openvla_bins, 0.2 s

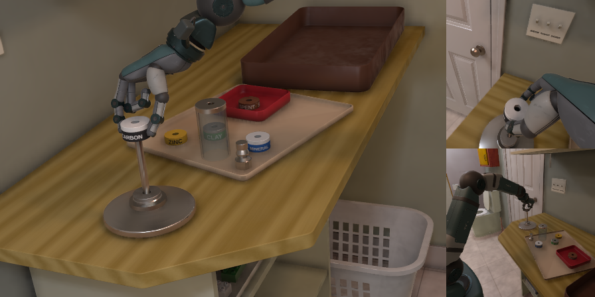R -138 -35 1071, -13 99 -1, -89 -11 45, 25, tips 15 18 124, 16 73 125, 7 44 63. Base. Camera 565, -10 -90 -42

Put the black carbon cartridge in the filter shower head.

128 128 128 128 128 128 27 128 128 128 128 128 128 128 128 128 128 128 128
